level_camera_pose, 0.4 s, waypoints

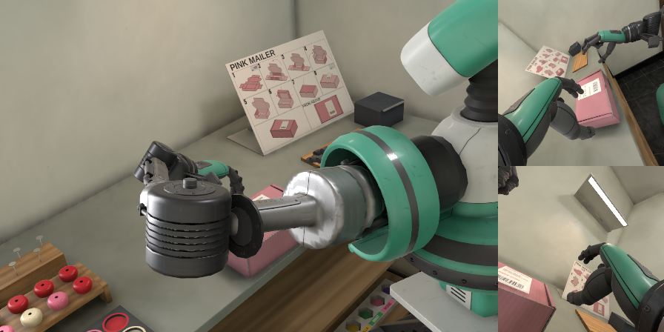R 104 658 1065, -59 38 72, -23 -93 30, 72, tips 15 3 124, 24 90 126, 7 90 125, -10 40 66, -22 39 59. L -107 611 904, 12 98 17, -55 21 -81, 73, tips 15 -3 124, 24 -91 125, 6 -90 125, -10 -40 66, -21 -39 60. Base. Camera 808, -5 50 86, 100 9 0
R526665516441538572477407530072t500500500i500500500m500500500r500500500l500500500 L473653476512598517445521419073t500500500i500500500m500500500r500500500l500500500 B500500500

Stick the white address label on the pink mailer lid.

R532661518441538572477407530081t500495500i500506500m500506500r500500499 L473653476512598517445521419072m500501500
